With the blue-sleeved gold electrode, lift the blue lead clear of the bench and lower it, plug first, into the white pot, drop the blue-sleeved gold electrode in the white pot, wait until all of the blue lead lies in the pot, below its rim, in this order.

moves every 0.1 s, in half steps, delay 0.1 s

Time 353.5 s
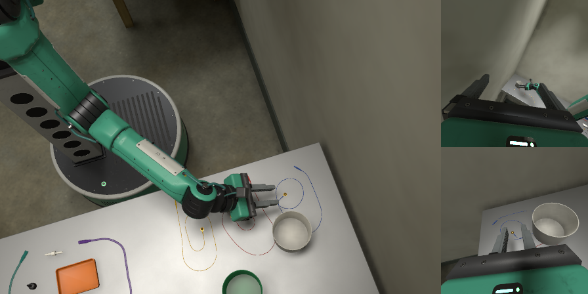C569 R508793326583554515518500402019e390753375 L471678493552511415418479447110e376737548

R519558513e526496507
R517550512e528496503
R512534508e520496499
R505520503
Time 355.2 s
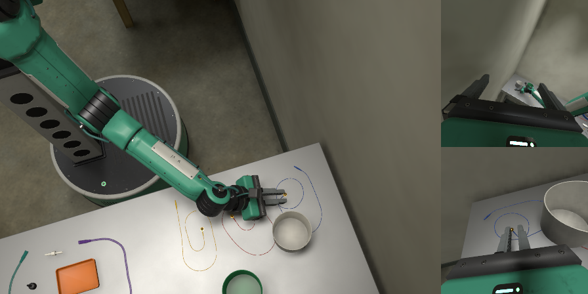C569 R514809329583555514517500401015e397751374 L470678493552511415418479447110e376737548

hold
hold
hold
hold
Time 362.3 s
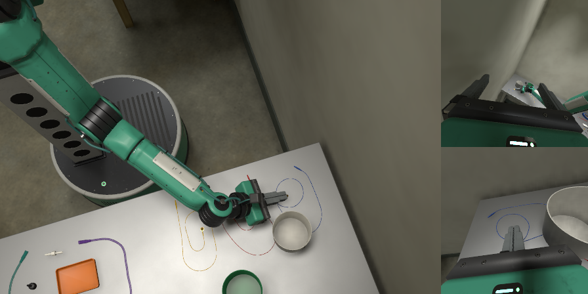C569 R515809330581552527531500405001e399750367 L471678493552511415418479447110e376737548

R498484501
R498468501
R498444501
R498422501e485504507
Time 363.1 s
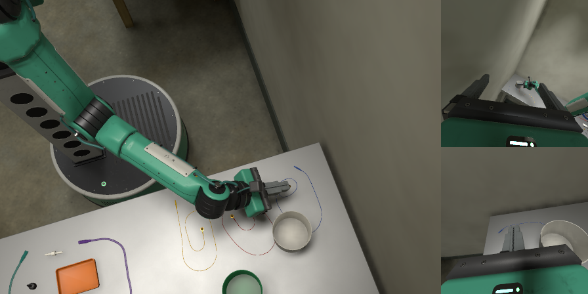C569 R516784330582552525530500404001e394752369 L471678493552511415418479447110e376737548

R510392502499506498500e512498505
R511390504500506497500e519496505
R511392504502508499500e525496502
R511394504500508500500e531494500
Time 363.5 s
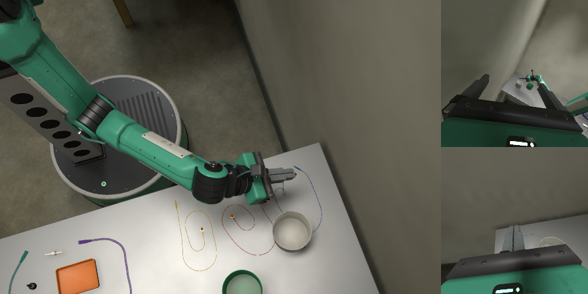C569 R518760331583551521524500403001e396751370 L471678493552511415418479447110e376737548

R511392504500508500500e538492499
R514390504500510500500e544488497
R514392504500510500500e550486495
R512392505500510500500e555482494
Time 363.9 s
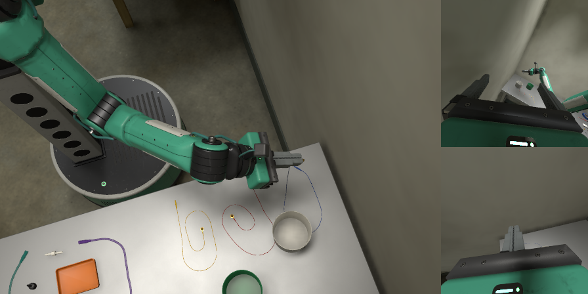C569 R522736332584552514517500401001e404749370 L471678493552511415418479447110e376737548

R511392504500510500500e558478491
R511390504500510500500e562474487
R508392504500508500500
R507390502500508500500e550468451
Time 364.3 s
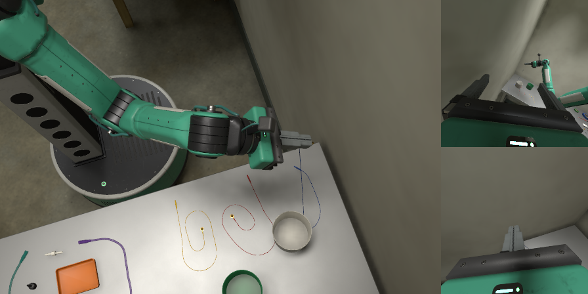C569 R524712332585552508509500400001e416745368 L471678493552511415418479447110e376737548

R507392502500508500500e538462427
R505392503500508500500e530454405
R504388502499508498500e527442389
R501390502499508498500e525430386
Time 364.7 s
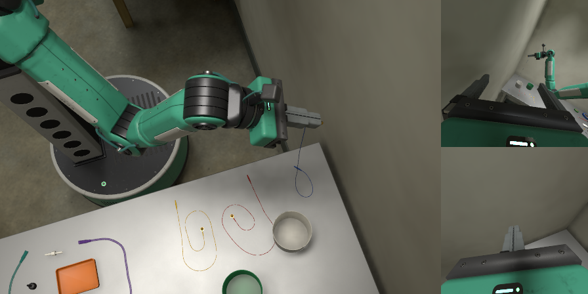C569 R526689333586552502503500400001e426736352 L471678493552511415418479447110e376737548

R501390502502506499500e525416386
R501390504502504499500e522402388
R500394503500504500500e526400409
R497394500e524396423
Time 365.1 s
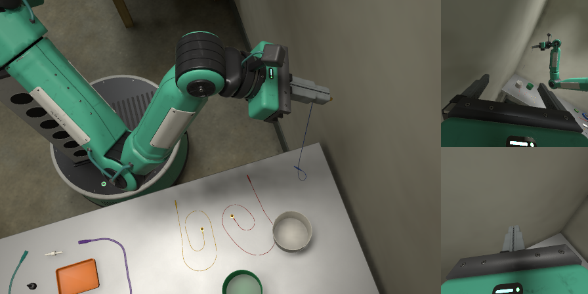C569 R527665333586551497497500400001e431718327 L471678493552511415418479447110e376737548

R494402484e521410444
R490412466
R488424461
R488432461
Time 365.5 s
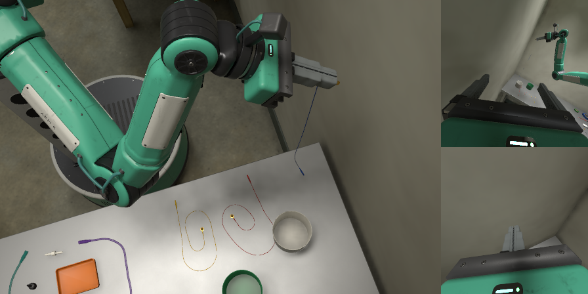C569 R527645328586552497496500400001e436698314 L471678493552511415418479447110e376737548

R490440459
R488450461e508462488
R488458461e505472491
R489466462
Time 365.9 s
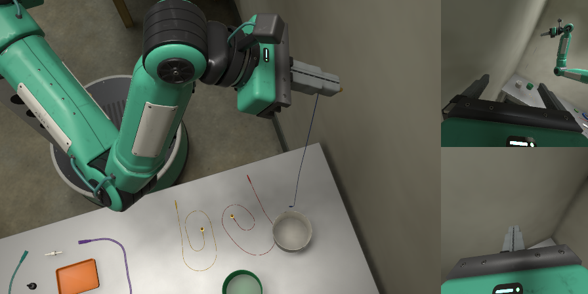C569 R525633319586552497497500400001e437688310 L471678493552511415418479447110e376737548

R489476462
R488484461
R490490459
R489494462
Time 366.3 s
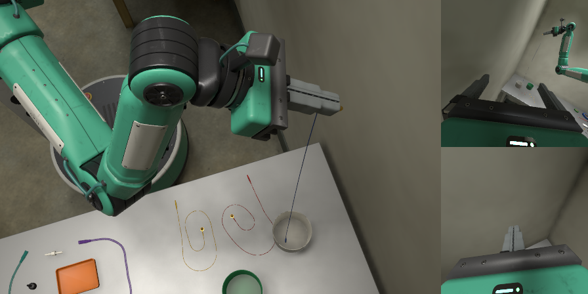C569 R523629309586551497497500400001e436684307 L471678493552511415418479447110e376737548

R491496471
R492498481
R494498492
hold
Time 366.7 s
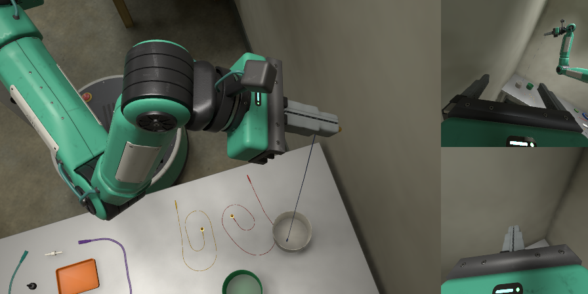C569 R522629303586551497497500400001e434684305 L471678493552511415418479447110e376737548

R496496501
hold
hold
hold
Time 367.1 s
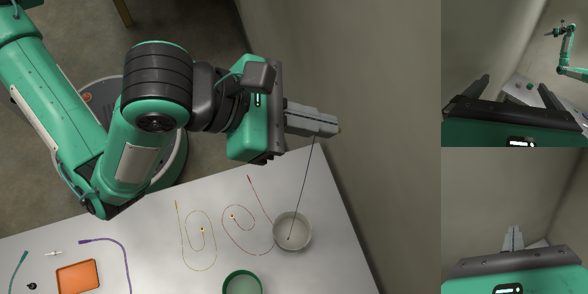C569 R522629303586551497497500400001e434684305 L471678493552511415418479447110e376737548

R495496504
hold
hold
hold
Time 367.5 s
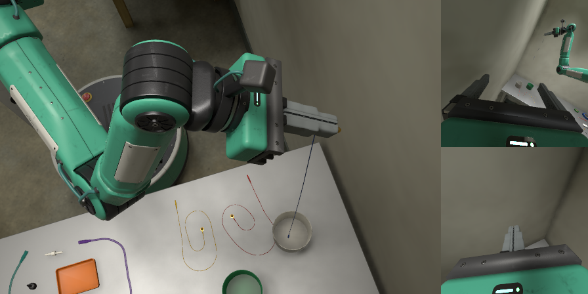C569 R522629303586551497497500400001e434683305 L471678493552511415418479447110e376737548

hold
hold
hold
hold
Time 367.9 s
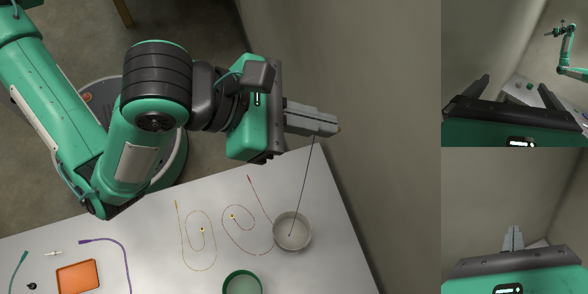C569 R522629303586551497497500400001e434683305 L471678493552511415418479447110e376737548

hold
hold
hold
hold
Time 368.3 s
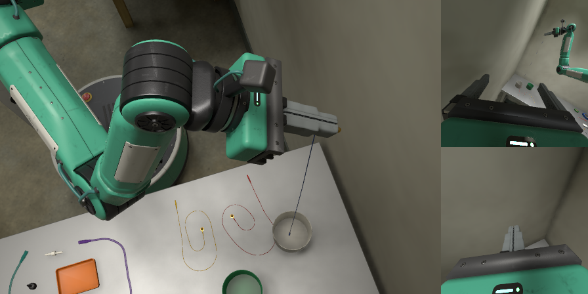C569 R522629303586551497497500400001e434683305 L471678493552511415418479447110e376737548

hold
hold
hold
hold
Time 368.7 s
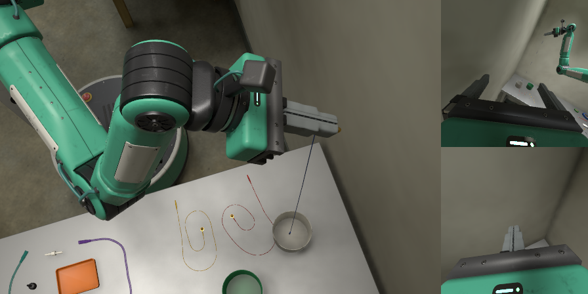C569 R522629303586551497497500400001e434683305 L471678493552511415418479447110e376737548

R497508503e505512509
R496520501
R496536501
R498550501
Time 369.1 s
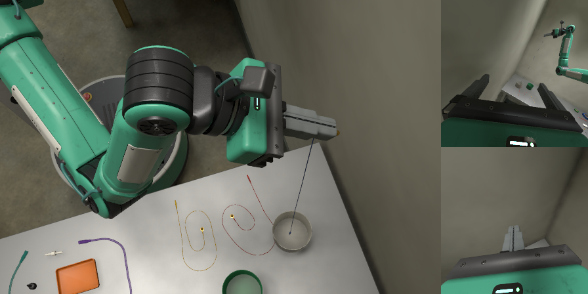C569 R522632303586551497497500400001e434686306 L471678493552511415418479447110e376737548

R498560501
R497566500e488560523
R496572501e485564528
R497580503e476564528
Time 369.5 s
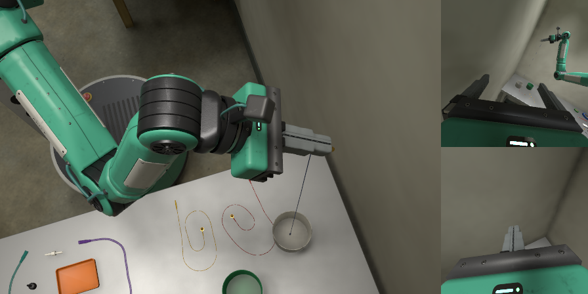C569 R522646303586551497497500400001e431698310 L471678493552511415418479447110e376737548

R497588503e472566529
R497598503500502503500e467568532
R497598500e466564534
R498598501501500502500e461562535
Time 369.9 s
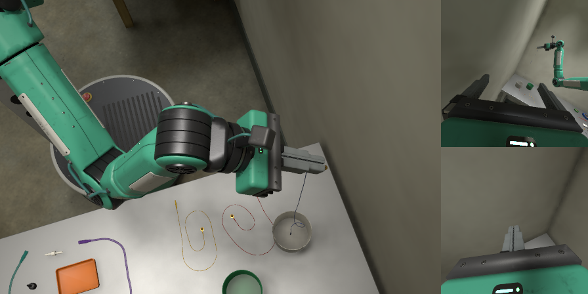C569 R522667303585552497496500400001e424713317 L471678493552511415418479447110e376737548

R497604503500500503500e460558536
R497602503500500503500e460554536
R496600501e461548535
R497600503500500503500e461544535
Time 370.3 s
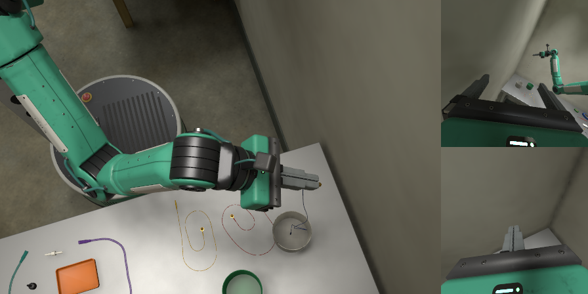C569 R522691303585553497497500400001e415726324 L471678493552511415418479447110e376737548

R498598501500502503500e463538533
R498600501e463536533
R496600501501500502500e466534534
R496600501500500503500e468530534
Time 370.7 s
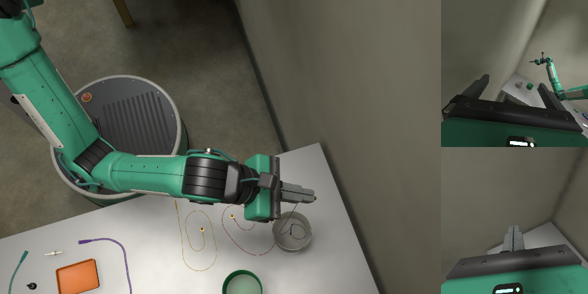C569 R523713303583555497496500400001e406735332 L471678493552511415418479447110e376737548

R498600501
R498600501
R497600503501500502500
R497598503e482518528
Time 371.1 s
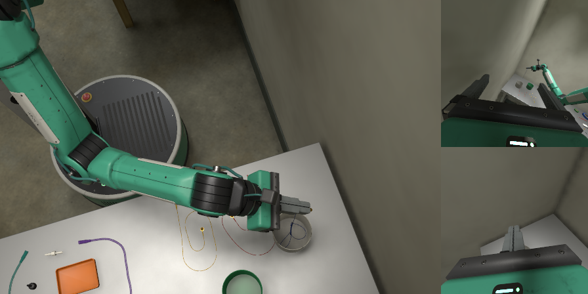C569 R523737303583556497496500400001e399741338 L471678493552511415418479447110e376737548

R496598501e486516530
R494602502500502503500e485514526
R493600501e488510520
R493598501500500500500e491510518
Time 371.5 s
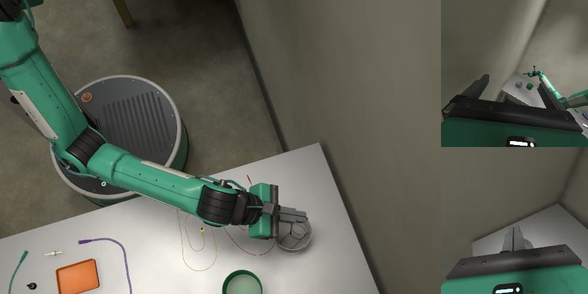C569 R522760303582558497496500400001e395744344 L471678493552511415418479447110e376737548

R493592501e496506514
R494586502e499504511
R496574501e504502507
R496564501e507502505
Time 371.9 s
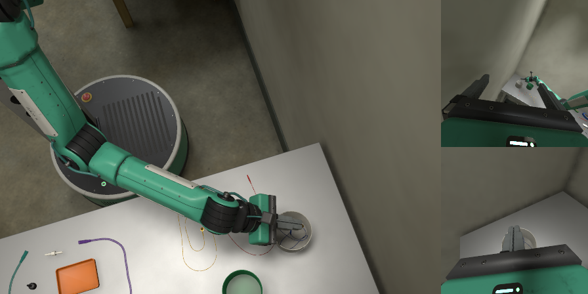C569 R521780303582557497496500400001e393746347 L471678493552511415418479447110e376737548

R496550501e508500504
R496538501
R497526500
R498516501
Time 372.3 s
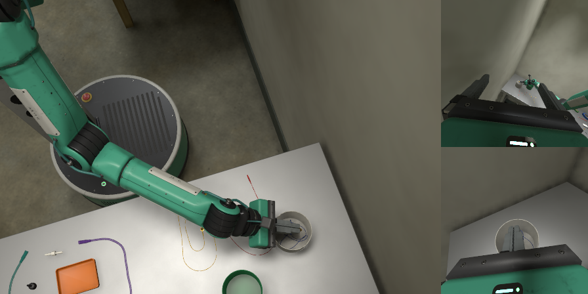C569 R521791303582557497496500400001e394746348 L471678493552511415418479447110e376737548

R498506501
hold
hold
hold
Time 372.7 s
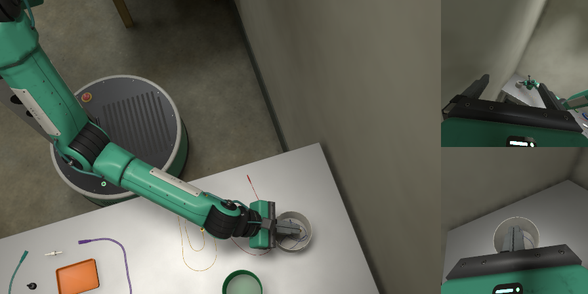C569 R521793303582557497496500400001e394746348 L471678493552511415418479447110e376737548

hold
hold
hold
R500496500
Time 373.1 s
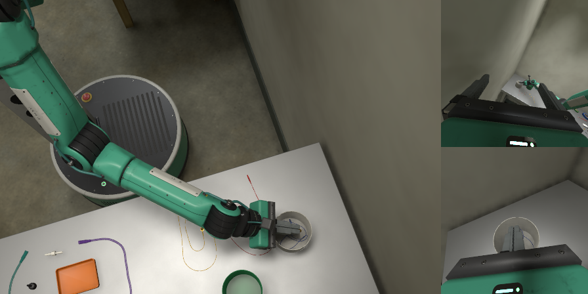C569 R521793303582557497496500400001e394746348 L471678493552511415418479447110e376737548

hold
hold
hold
hold
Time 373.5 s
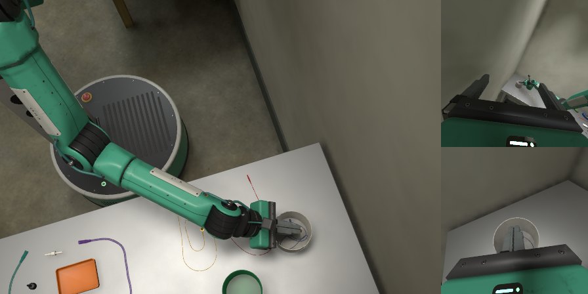C569 R521793303582557497496500400001e395746348 L471678493552511415418479447110e376737548

hold
hold
hold
hold
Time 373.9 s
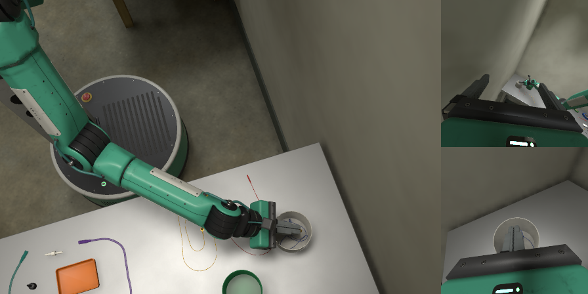C569 R521793303582557497496500400001e395746348 L471678493552511415418479447110e376737548

hold
hold
hold
hold
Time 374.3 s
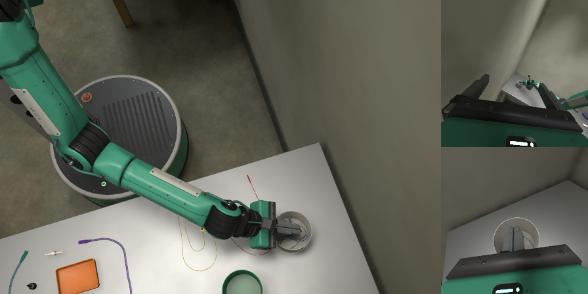C569 R521793303582557497496500400001e395746348 L471678493552511415418479447110e376737548

hold
hold
hold
hold
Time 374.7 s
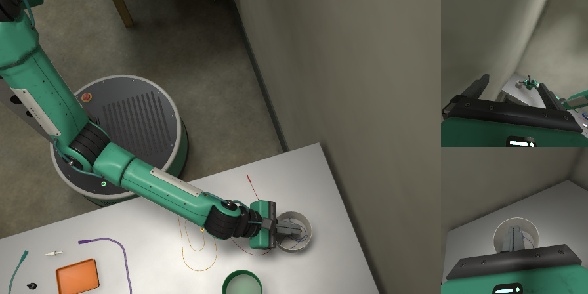C569 R521793303582557497496500400001e395746348 L471678493552511415418479447110e376737548

hold
hold
hold
hold
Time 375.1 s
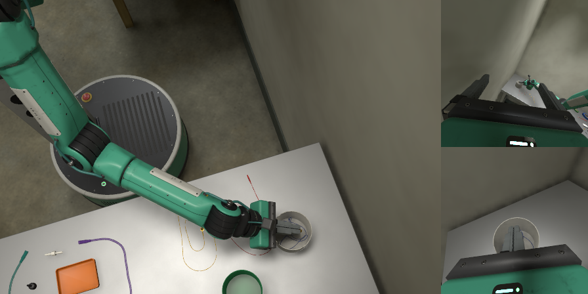C569 R521793303582557497496500400001e395746348 L471678493552511415418479447110e376737548

hold
hold
R497498500500500500525
hold
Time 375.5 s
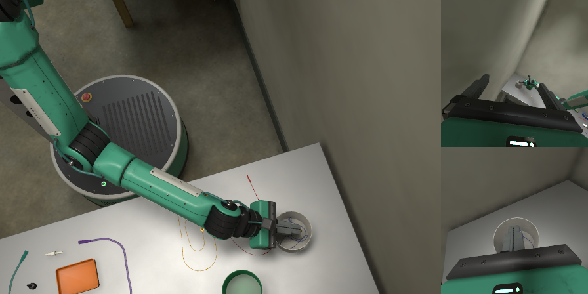C569 R521793303582557497496500400002e395746348 L471678493552511415418479447110e376737548

hold
hold
R498496501
R497488503
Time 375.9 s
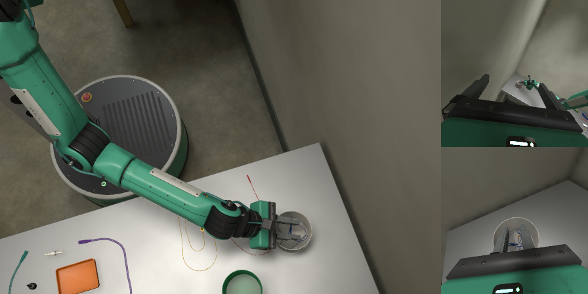C569 R521793303582558497496500400026e395746347 L471678493552511415418479447110e376737548

R497476503
R493460501
R486442502499500498516
R474428503e473506502
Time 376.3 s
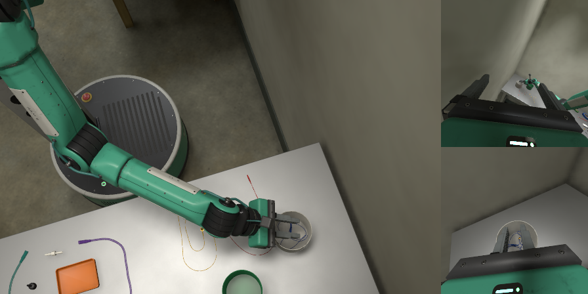C569 R520787303582557497496500400027e393746347 L471678493552511415418479447110e376737548

R461418504500500500524e466506502
R453424503e460504499
R449436504500500500511e456502497
R453450503e462500498
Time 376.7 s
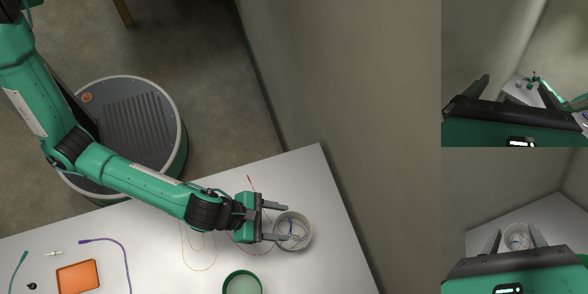C569 R512771303582557496495500400070e385747347 L471678493552511415418479447110e376737548

R460460502500500500504e467500498
R471474503e477500498
R480486501e487500500
R490492500
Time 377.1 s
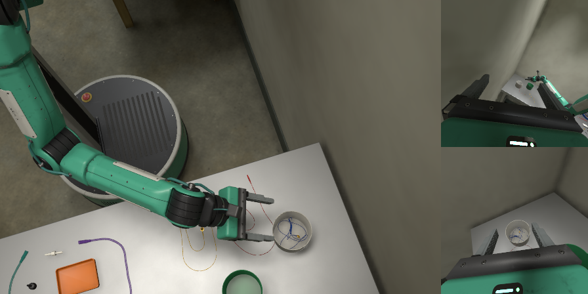C569 R504763304582558496495500400075e377747347 L471678493552511415418479447110e376737548

R496496501
hold
hold
hold
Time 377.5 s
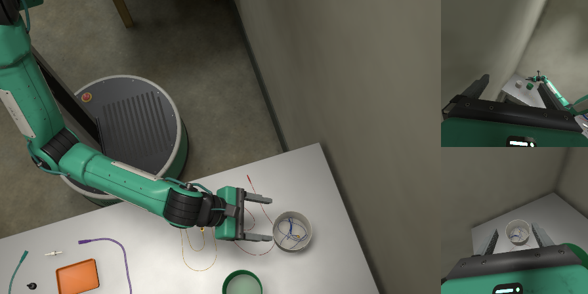C569 R504763304582558496495500400075e376747347 L471678493552511415418479447110e376737548

hold
hold
hold
hold
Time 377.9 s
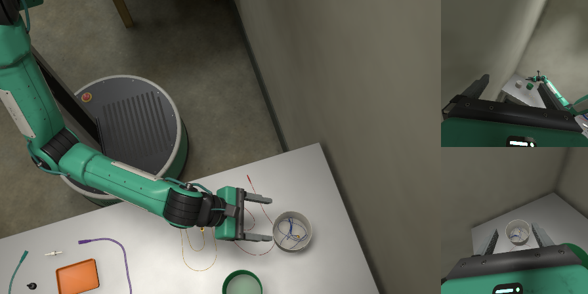C569 R504763304582558496495500400075e376747347 L471678493552511415418479447110e376737548

hold
hold
hold
hold
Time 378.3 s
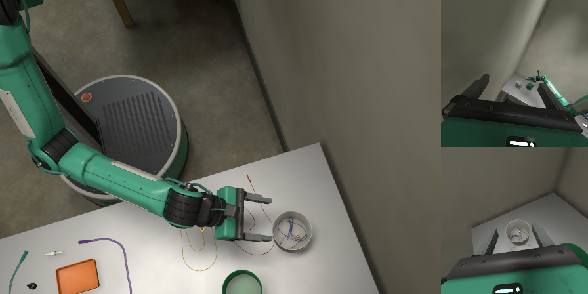C569 R504763304582558496495500400075e376747347 L471678493552511415418479447110e376737548

hold
hold
hold
hold
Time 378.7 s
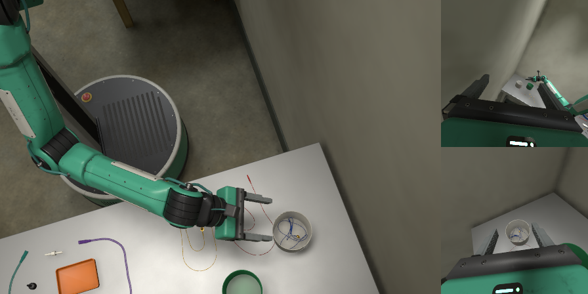C569 R504763304582558496495500400075e376747347 L471678493552511415418479447110e376737548

hold
hold
hold
hold
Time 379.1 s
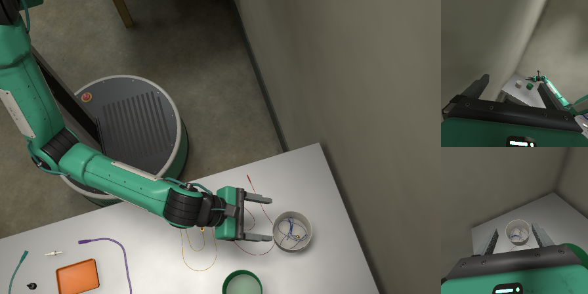C569 R504763304582558496495500400075e376747347 L471678493552511415418479447110e376737548

hold
hold
hold
hold
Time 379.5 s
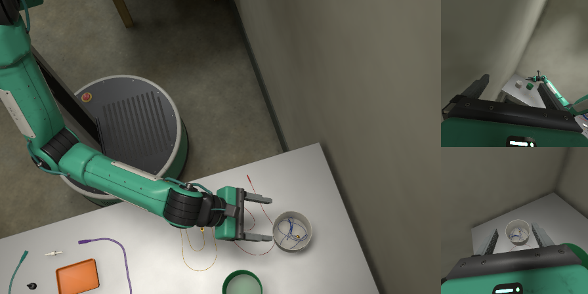C569 R504763304582558496495500400075e376747347 L471678493552511415418479447110e376737548

hold
hold
hold
hold
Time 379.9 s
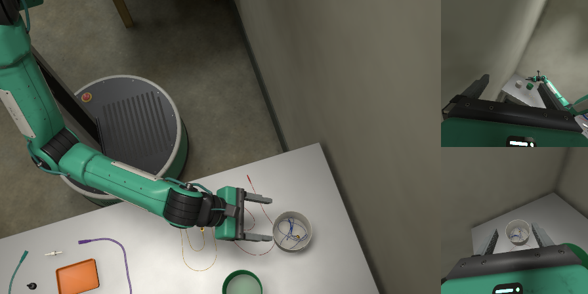C569 R504763304582558496495500400075e376747347 L471678493552511415418479447110e376737548

hold
hold
hold
hold
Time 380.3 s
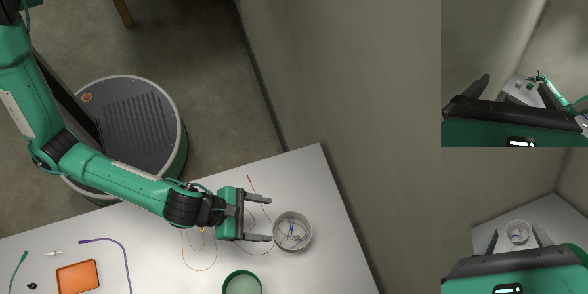C569 R504763304582558496495500400075e376747347 L471678493552511415418479447110e376737548

hold
hold
hold
hold
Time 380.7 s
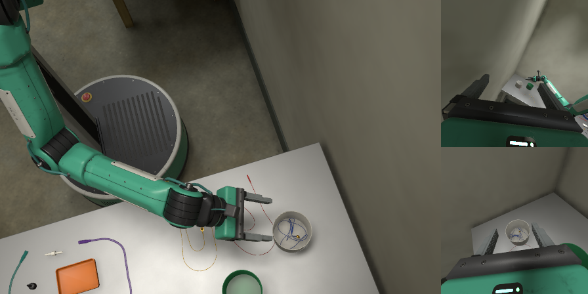C569 R504763304582558496495500400075e376747347 L471678493552511415418479447110e376737548

hold
hold
hold
hold
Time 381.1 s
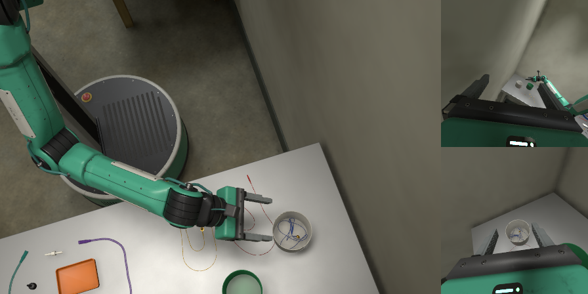C569 R504763304582558496495500400075e376747347 L471678493552511415418479447110e376737548

hold
hold
